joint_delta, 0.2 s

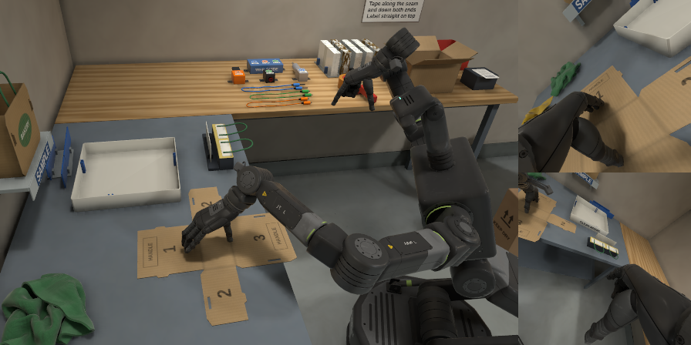R joints 164 42 -72 109 108 -111 72, 410 -152 242, 0 0 -100, 100 0 0, 72, tips 15 -12 123, 15 105 124, 6 44 74, -10 40 67, -21 39 60. L joints 132 43 -96 78 67 -79 61, 734 306 18, 3 1 -100, -91 -42 -4, 96, tips 16 7 124, 21 -106 124, 4 -106 125, -13 -107 122, -28 -104 102. Torso joints 48. Base. Camera 486 1058 799, 14 -80 -58, -98 -20 5

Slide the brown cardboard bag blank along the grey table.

R501500501500501499501499t500500500i500500500m500500499r500500499l500500500 L523490515482510475478500t500501500m500500500
